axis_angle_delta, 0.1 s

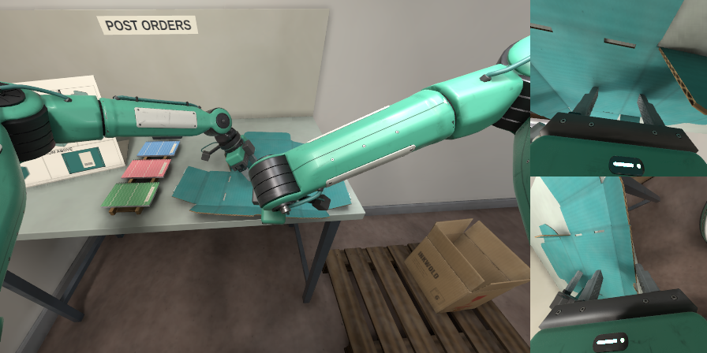R 494 -13 58, 52 -2 -85, -85 3 -52, 61. L 662 41 18, -2 -52 -85, 100 -4 0, 74. Base. Head 1 41. Camera 137 2 466, 75 1 -66, 2 -100 0

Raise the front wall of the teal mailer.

right position: 2.0 0.0 1.5; rotation: -0.01 -1.00 0.00 0.5; gripper: 6.0
left position: -0.1 0.0 -1.1; rotation: 0.89 0.09 -0.44 0.6; gripper: 7.4
base: 0.0 0.0 0.0
